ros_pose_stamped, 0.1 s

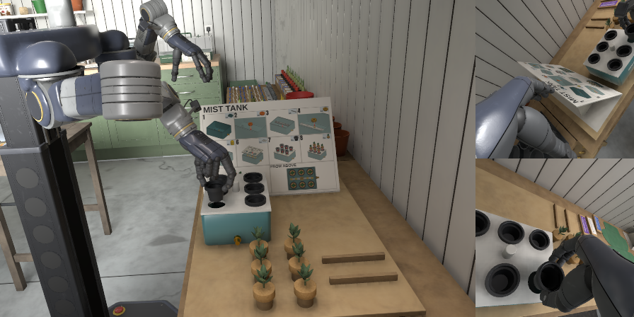R 390 -156 165, 0 -1 -100, 91 -41 0, 46, tips 15 16 124, 24 77 126, 7 77 125, -10 42 56, -22 41 51. L 300 227 360, 0 0 -100, -92 40 0, 96, tips 15 12 123, 21 -106 124, 4 -106 125, -13 -107 122, -28 -104 102. Base. Camera 477 -1002 560, -3 93 -37, 100 1 -6
right_pose: {position: {x: 0.3895, y: -0.1558, z: 0.1648}, orientation: {x: 0.841, y: 0.541, z: -0.001, w: 0.003}}
right_gripper: {position: 0.0460}
right_thumb: {thumb_x: 0.0147, thumb_y: 0.0156, thumb_z: 0.1244}
right_index: {index_x: 0.0243, index_y: 0.0765, index_z: 0.1258}
right_middle: {middle_x: 0.0066, middle_y: 0.0767, middle_z: 0.1254}
right_ring: {ring_x: -0.0097, ring_y: 0.0419, ring_z: 0.0560}
right_little: {little_x: -0.0218, little_y: 0.0413, little_z: 0.0508}
left_pose: {position: {x: 0.3003, y: 0.2266, z: 0.3603}, orientation: {x: 0.550, y: -0.835, z: 0.000, w: 0.001}}
left_gripper: {position: 0.0960}
left_thumb: {thumb_x: 0.0150, thumb_y: 0.0120, thumb_z: 0.1231}
left_index: {index_x: 0.0211, index_y: -0.1057, index_z: 0.1242}
left_middle: {middle_x: 0.0040, middle_y: -0.1062, middle_z: 0.1253}
left_ring: {ring_x: -0.0125, ring_y: -0.1069, ring_z: 0.1215}
left_little: {little_x: -0.0281, little_y: -0.1044, little_z: 0.1022}
base: {forward: 0.0000, left: 0.0000, turn_left: 0.000}

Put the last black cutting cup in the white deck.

right_pose: {position: {x: 0.3890, y: -0.1553, z: 0.1634}, orientation: {x: 0.840, y: 0.542, z: -0.003, w: 0.001}}
right_gripper: {position: 0.0315}
right_thumb: {thumb_x: 0.0151, thumb_y: 0.0270, thumb_z: 0.1232}
right_index: {index_x: 0.0236, index_y: 0.0709, index_z: 0.1252}
right_middle: {middle_x: 0.0065, middle_y: 0.0710, middle_z: 0.1242}
right_ring: {ring_x: -0.0098, ring_y: 0.0421, ring_z: 0.0558}
right_little: {little_x: -0.0215, little_y: 0.0413, little_z: 0.0507}
left_pose: {position: {x: 0.3000, y: 0.2259, z: 0.3605}, orientation: {x: 0.550, y: -0.835, z: 0.000, w: 0.002}}
base: {forward: 0.0000, left: -0.0001, turn_left: 0.000}
